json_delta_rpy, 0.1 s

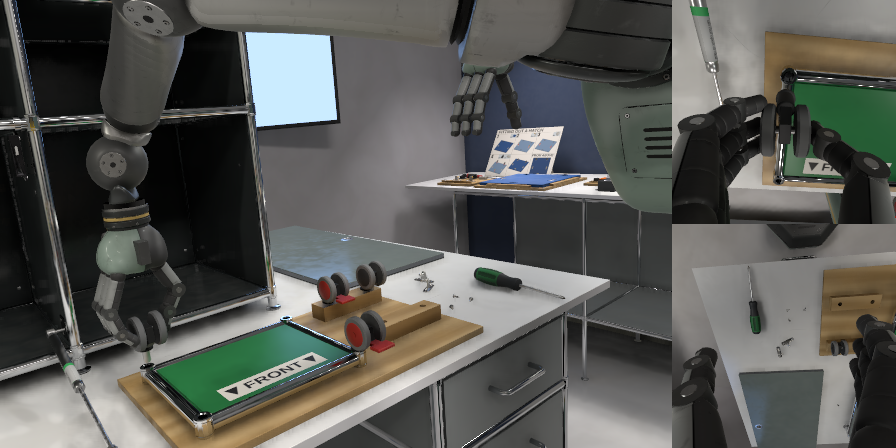R 455 -168 346, 0 0 -100, 0 100 0, 126, tips 0 -75 145, 23 74 147, 0 74 147, -23 74 147. L 619 439 112, 1 0 -100, 0 -100 0, 34, tips 0 28 144, 23 -24 147, 0 -25 147, -23 -24 146. Base. Camera -124 651 371, 78 -60 -19, -62 -78 -9

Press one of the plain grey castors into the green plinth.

{"left": {"position": {"x": 2.2, "y": -0.6, "z": -0.7}, "grip": 0.16}}
